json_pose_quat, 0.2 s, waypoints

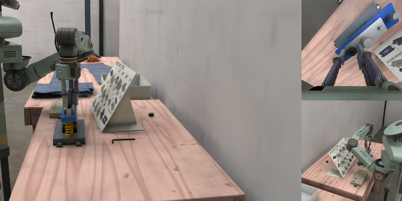R 286 -505 156, 0 0 -100, 90 43 0, 31. Base. Camera -191 -1710 497, 56 79 -25, 82 -58 4
{"arm": {"position": [0.286, -0.505, 0.156], "rotation": [0.001, -0.535, -0.845, -0.001], "gripper": 0.031}, "base": [0.000, 0.000, 0.000]}

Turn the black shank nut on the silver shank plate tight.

{"arm": {"position": [0.286, -0.503, 0.156], "rotation": [0.001, -0.314, -0.949, -0.001]}}
